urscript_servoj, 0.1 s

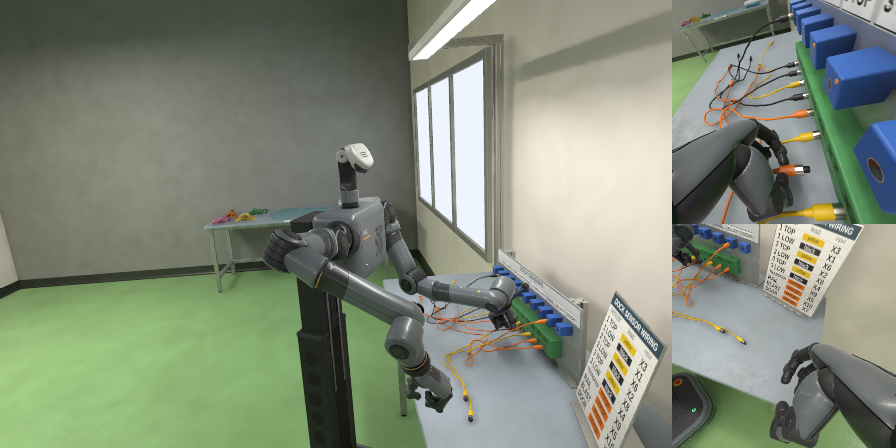R joints 15 106 -39 106 123 -47 -16, 425 -450 194, -38 17 -91, 89 34 -31, 12, tips 18 26 107, 26 66 109, 6 44 75, -13 40 67. L joints 21 -1 -14 76 -19 -107 157, 563 231 66, 41 3 -91, 66 -70 28, 0, tips 15 -34 108, 25 -56 109, 6 -45 64, -14 -43 56. Torso joints 810. Base. Camera 686 -1325 849, -46 86 -22, 89 45 -9
servoj([0.2547, 1.8522, -0.6819, 1.8571, 2.1524, -0.8212, -0.2740]) # right
rq_move(223) # right
set_thumb([0.018, 0.026, 0.107]) # right
set_index([0.026, 0.066, 0.109]) # right
set_middle([0.006, 0.044, 0.075]) # right
set_ring([-0.013, 0.040, 0.067]) # right
servoj([0.3670, -0.0142, -0.2453, 1.3188, -0.3293, -1.8712, 2.7467]) # left
rq_move(255) # left
set_thumb([0.015, -0.034, 0.108]) # left
set_index([0.025, -0.056, 0.109]) # left
set_middle([0.006, -0.045, 0.064]) # left
set_ring([-0.014, -0.043, 0.056]) # left
set_torso([0.810])
set_base([0.000, 0.000, 0.0000])

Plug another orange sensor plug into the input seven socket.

servoj([0.2551, 1.8512, -0.6819, 1.8558, 2.1530, -0.8228, -0.2746]) # right
rq_move(222) # right
set_index([0.026, 0.067, 0.109]) # right
set_middle([0.006, 0.044, 0.074]) # right
set_ring([-0.013, 0.040, 0.068]) # right
servoj([0.3965, -0.0063, -0.2324, 1.2767, -0.3170, -1.8549, 2.7437]) # left
set_thumb([0.019, -0.047, 0.101]) # left
set_index([0.024, -0.044, 0.102]) # left
set_ring([-0.013, -0.042, 0.057]) # left
set_base([0.000, 0.000, 0.0001])
